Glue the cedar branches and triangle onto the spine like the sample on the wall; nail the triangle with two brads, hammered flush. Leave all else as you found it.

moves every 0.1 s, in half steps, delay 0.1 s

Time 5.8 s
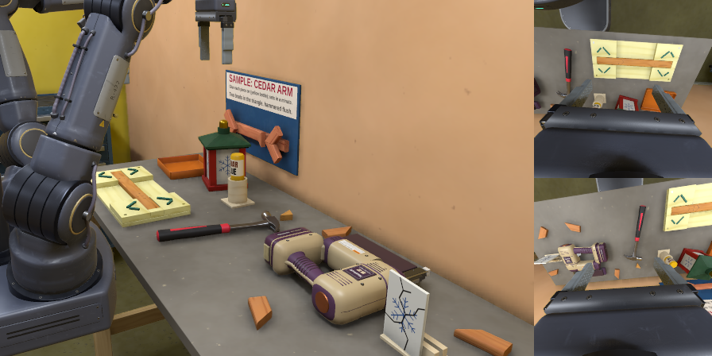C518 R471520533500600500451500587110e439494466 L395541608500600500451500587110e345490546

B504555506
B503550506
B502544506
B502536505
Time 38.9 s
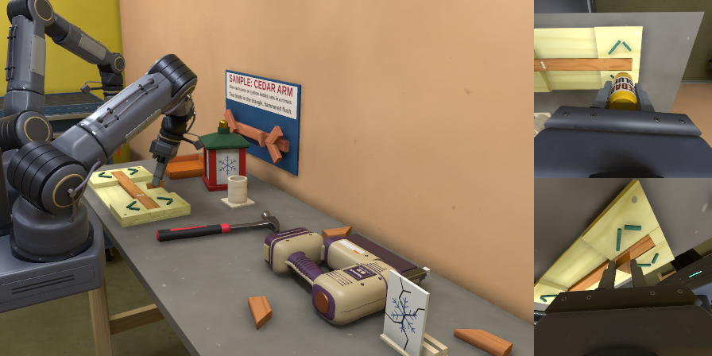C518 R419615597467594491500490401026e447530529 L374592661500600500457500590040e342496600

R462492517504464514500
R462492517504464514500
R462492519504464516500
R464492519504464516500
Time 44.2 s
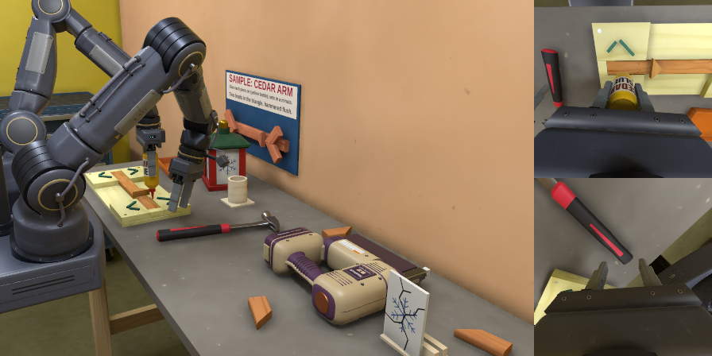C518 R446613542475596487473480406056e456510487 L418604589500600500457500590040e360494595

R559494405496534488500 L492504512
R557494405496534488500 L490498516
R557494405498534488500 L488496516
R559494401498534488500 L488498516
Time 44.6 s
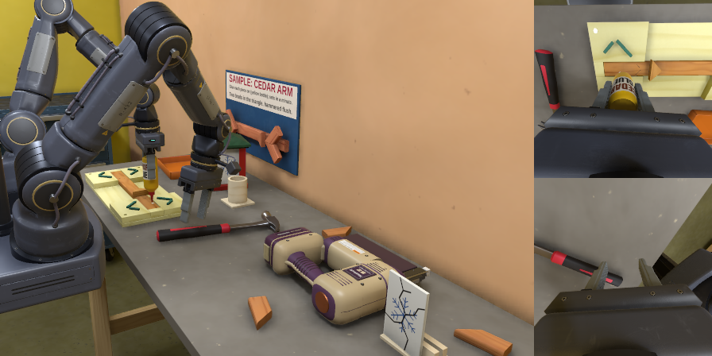C518 R459613523480597490449481416056e452504473 L417606591500600500457500590040e360495595

R559494403498534488500 L488498516
R559496403498536488500 L490498516
R559494403500536488500 L490496514
R559494405500534488500 L494486508
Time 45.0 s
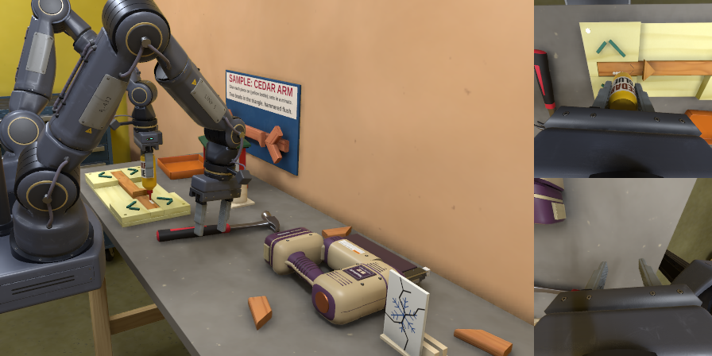C518 R471612503486599494428485432056e445500461 L415606594500600500457500590040e358494596

R559494405500534490500 L494474506
R557494407500534490500 L486462518
R557494405502536490500 L473456538
R557494405502536490500 L457462565
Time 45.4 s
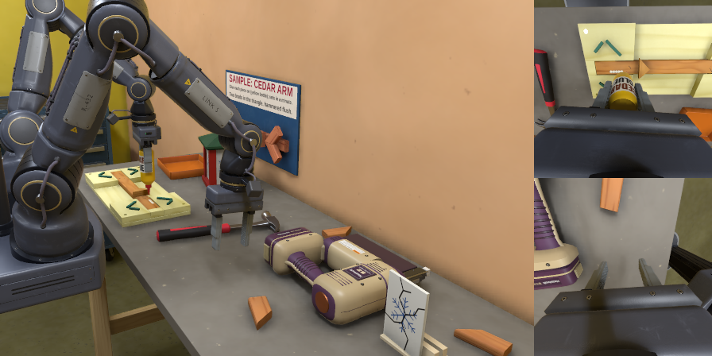C518 R484611483492600497413492452056e441499454 L414602597500600500457500590040e353493595

R557494407502534490500 L445476587
R547502423500528492500 L439484597
R537512439500524492500 L436484601
R518522468 L439484597
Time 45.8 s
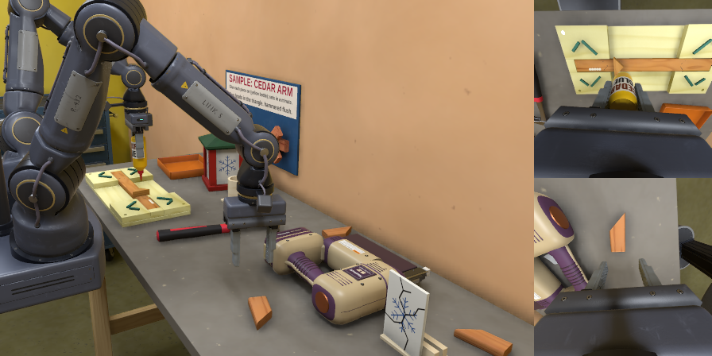C518 R496610465498600500403498474056e440500449 L403596613500600499457500590040e343492592

R506524488500504498500 L439484595
R500516498 L443484589
L451486575
L463490553
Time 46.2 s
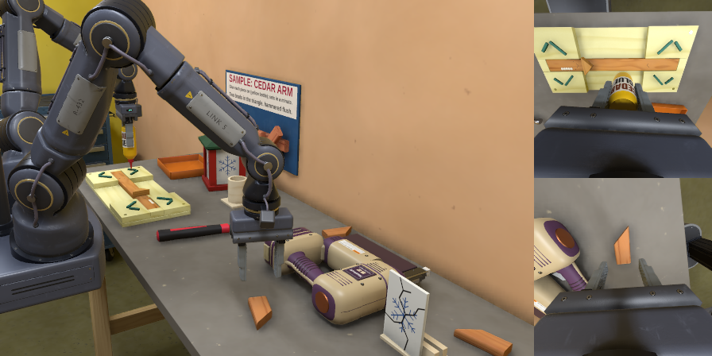C518 R499615461500600500402500479056e443502448 L391593633500600500457500590040e339492592

L475494534
L490496514
R498498500 L496498504
hold
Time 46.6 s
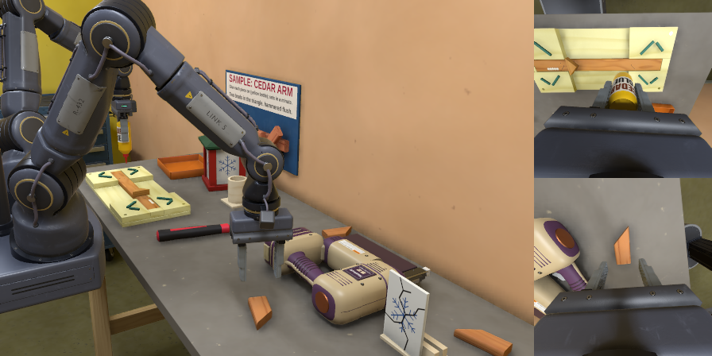C518 R499615461500600500402500479056e443502448 L386592641500600500457500590040e339493593

hold
hold
L498498500
R498500502 L498498502
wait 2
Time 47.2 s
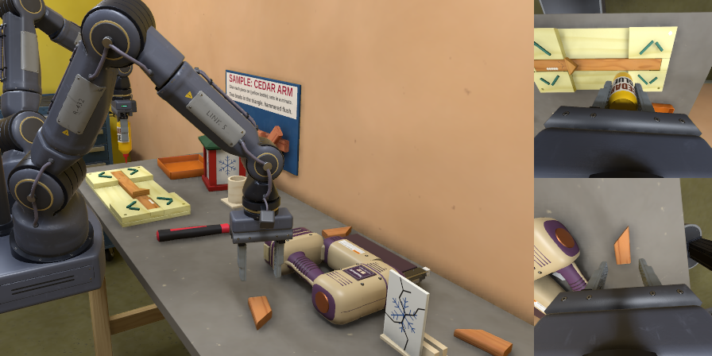C518 R499615461500600500402500479056e443502448 L386592641500600500457500590040e339493593

hold
R498508500
R498520500
R498540502
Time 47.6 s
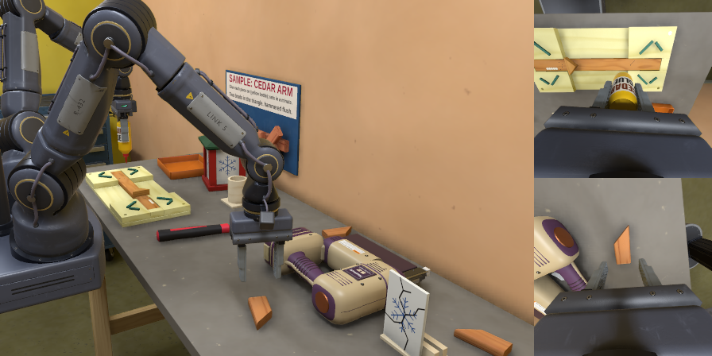C518 R498616461500600500402500479056e444502449 L386592641500600500457500590040e339493593

R498556504
R498560504500498500500
R498554502
R498542500
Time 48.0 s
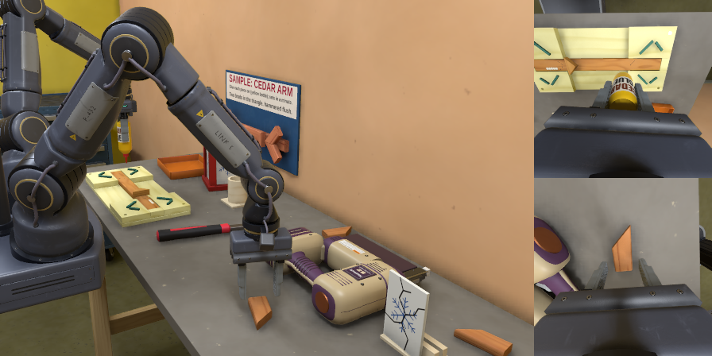C518 R499627462500600500402500478056e450507449 L386592641500600500457500590040e339493593

R498528500
R498512500
hold
R498500500
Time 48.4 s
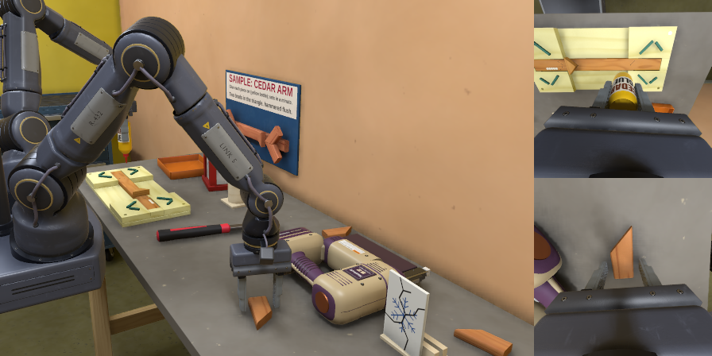C518 R498632462500600500402500478056e454510450 L386592641500600500457500590040e339493593

R498500498500500500475
hold
hold
R500498500
hold
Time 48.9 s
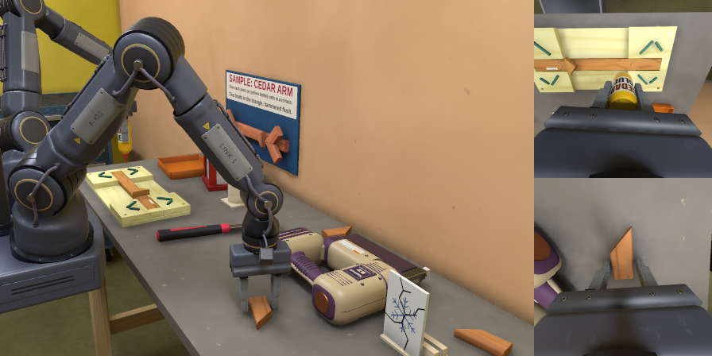C518 R498632462500600500402500478041e454510450 L386592641500600500457500590040e339493593

hold
hold
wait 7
R498488500
R498476500
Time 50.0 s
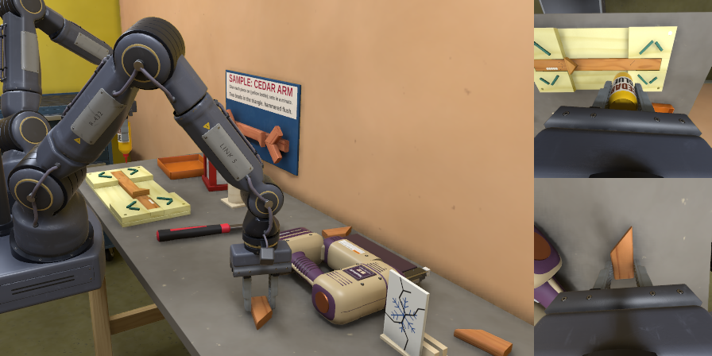C518 R499632462500600500402500478037e454510450 L386592641500600500457500590040e339493593

R494456506500502500500
R488444516500508500500
R473454542500520500500
R459472567500530500500
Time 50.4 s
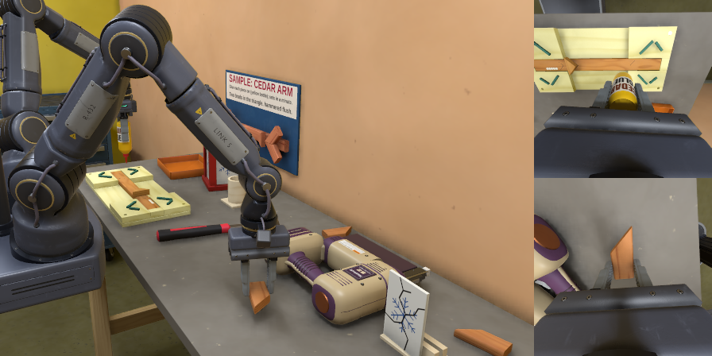C518 R497623464500600500402500482037e449506450 L386592641500600500457500590040e339493593

R451488583500536500500 L498498500
R451492585500540500500
R449492585500540500500
R449492587500540500500
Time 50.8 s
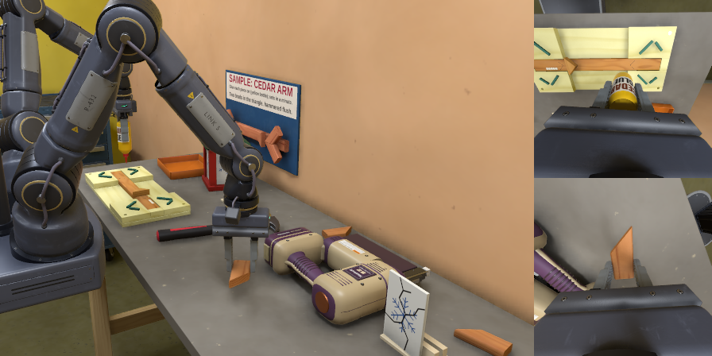C518 R487621481500600500400500508037e445501457 L386592641500600500457500590040e339493593

R449492587500540500500
R449492587502540500500
R449492587502540500500
R449492585500540500500
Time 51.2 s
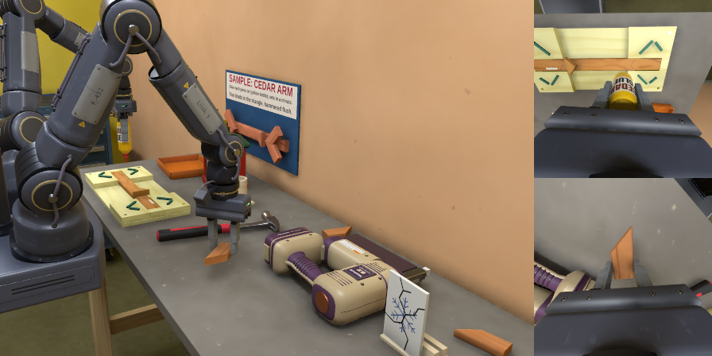C518 R477619499500600500407500536037e443498466 L386592641500600500457500590040e339493593

R449492585500540500500 L498498498
R447492585500540500500
R451492583502538502500
R451492583502538502500
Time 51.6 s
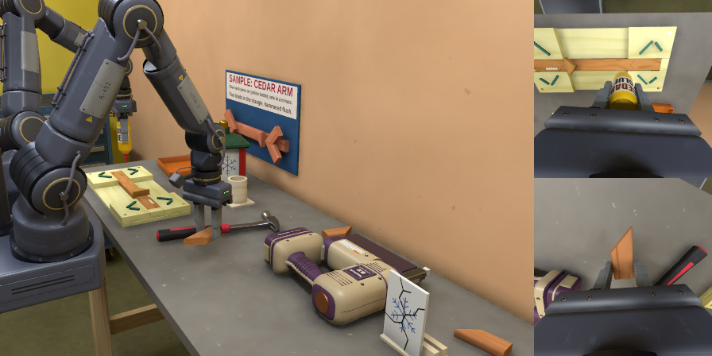C518 R466618517500600499420501560037e440496477 L386592641500600500457500590040e339493593

R451492583502540500500
R449492583500540500500
R451492583500538500500
R449492585502538500500
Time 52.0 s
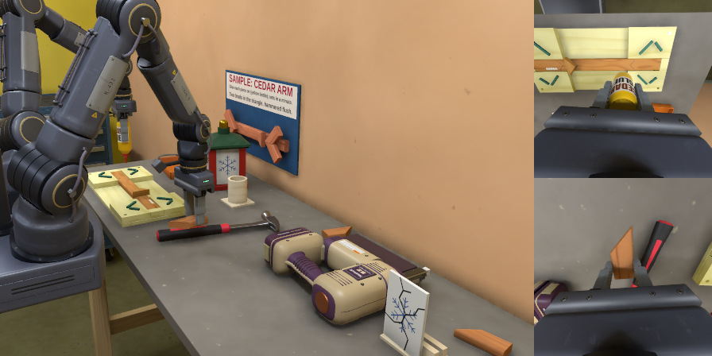C518 R456616535500600499440500580037e436496489 L386592641500600500457500590040e339493593

R451492585502540500500
R449492585502540500500
R451492583500538500500
R449492585500540500500
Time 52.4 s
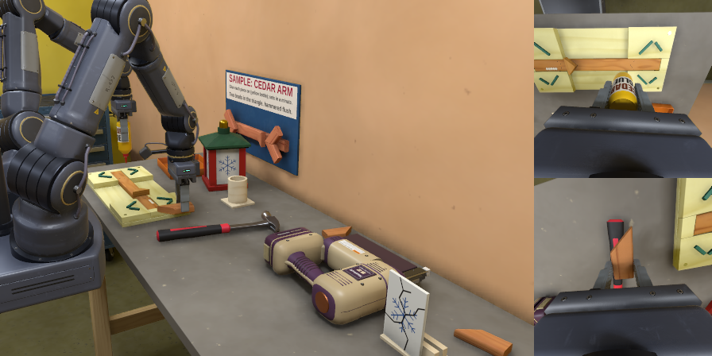C518 R446615553500600500464500593037e430497502 L386592641500600500457500590040e339493593

R451492585502540500500
R451492583502538500500
R451492583502538500500
R451492583500538500500
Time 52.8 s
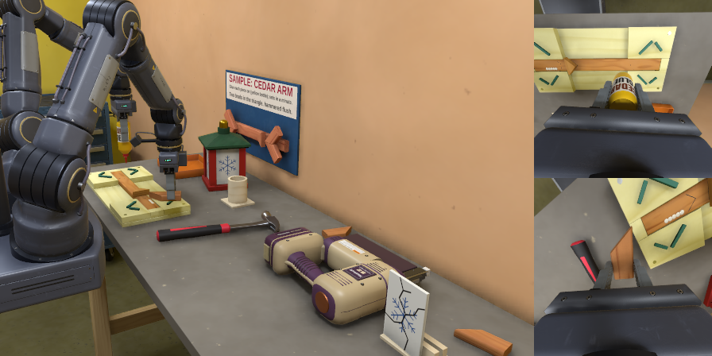C518 R436614571500600500491501600037e421500515 L386592641500600500457500590040e339493593

R451492583502540500500
R455494575502536500500
R463508559502528500500
R475522540500518500500
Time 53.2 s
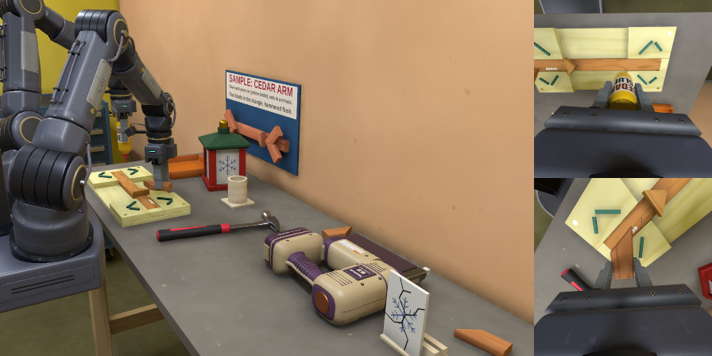C518 R426613588500600500518500598037e412505526 L386592641500600500457500590040e339493593

R488526520500510500500
R496518506
R500510498502500500500
R500506496
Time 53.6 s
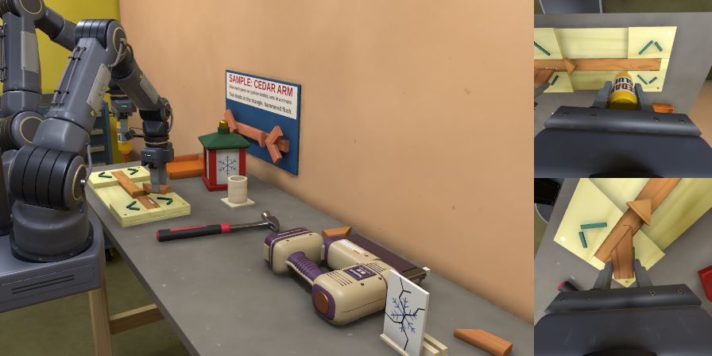C518 R424617592500600500524500597037e409510531 L386592641500600500457500590040e339493593

hold
R498502496
hold
hold
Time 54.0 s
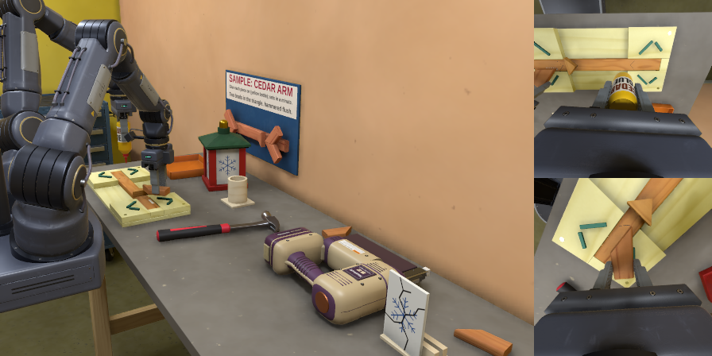C518 R424618591500600500524500597037e409510532 L386592641500600500457500590040e339493593

R500498498
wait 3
R500498496
R500498494
hold
hold
R500498498
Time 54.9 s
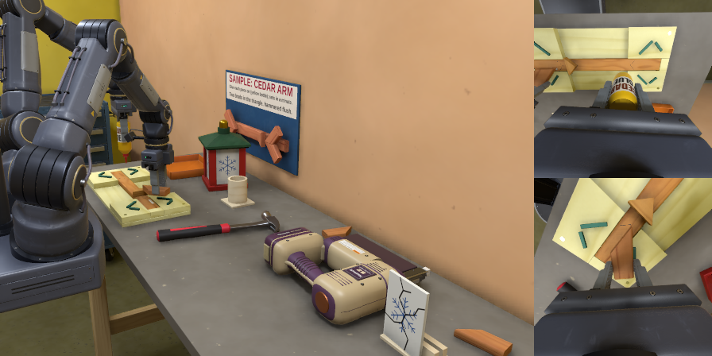C518 R424618591500600500524500597037e409510532 L386592641500600500457500590040e339493593

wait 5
R498514496
R496528496
R498528496
R500518498
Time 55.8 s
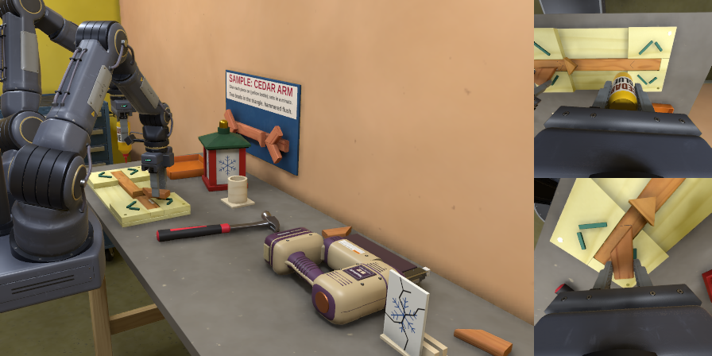C518 R424621591500600500524500597037e410512533 L386592641500600500457500590040e339493593

R502510500
R504508500
R504506500
R502506498
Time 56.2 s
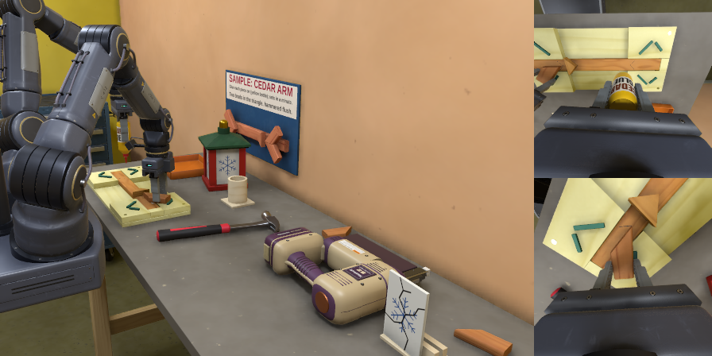C518 R424624591500600500524500597037e410513534 L386592641500600500457500590040e339493593

R500504498
R500506498
hold
hold
R500504498500500500513
R500502498
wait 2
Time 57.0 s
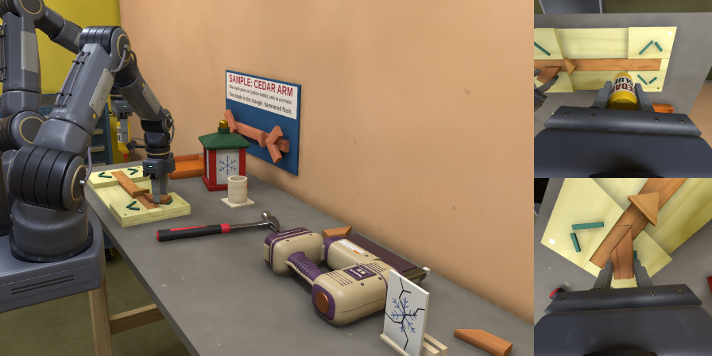C518 R424625591500600500524500597037e410514535 L386592641500600500457500590040e339493593

hold
R498498496
hold
R498496498 L500498496
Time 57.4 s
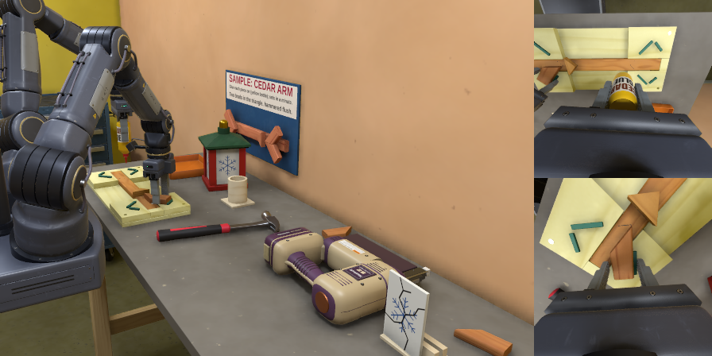C518 R424625591500600500524500597050e410514535 L386592641500600500457500590040e339493593

R500486498 L504498488
R502474496 L510500474
R514460492 L523502452
R532450486502496498506 L533506430
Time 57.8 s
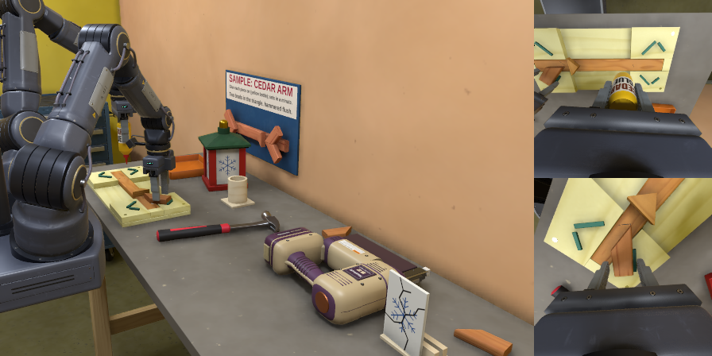C518 R425622591500600500524500597050e410513534 L387592638500600500457500590040e339492593

R564460475502490496500 L543508411
R591480465500486496500 L549510401
R607492462500486496500 L552510397
R611492462502486494500 L552512395
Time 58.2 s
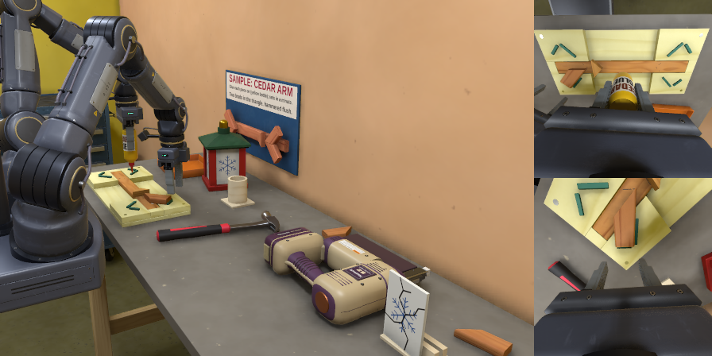C518 R439615586502600500517499599056e416509528 L397595621500600500457500590040e339492591

R607492460502486494500 L550510395
R605492460502486494500 L550510397
R607494462500486494500 L550512399
R607492462500486494500 L547514405
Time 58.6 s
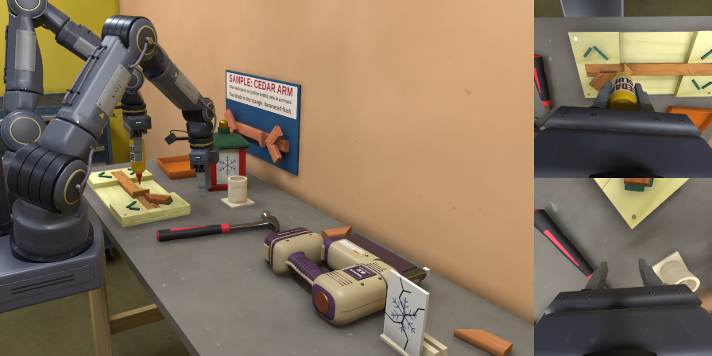C518 R461614579506600502507497600056e427508523 L407597600500600500457500590040e344491591

R607492460500484494500 L535526429
R605492462502484494500 L519536456
R607494462500486494500 L506538480
R607492462500486494500 L500528496
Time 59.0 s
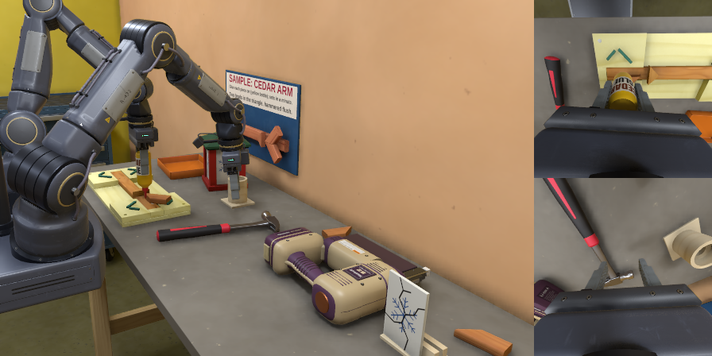C518 R483613571509600503495497600056e438510517 L414603587500600500457500590040e355493593

R607492460500486494500 L496514506
R607492462500486492500 L492504510
R607492462500486492500 L490498514
R603492464500484494500 L488496516
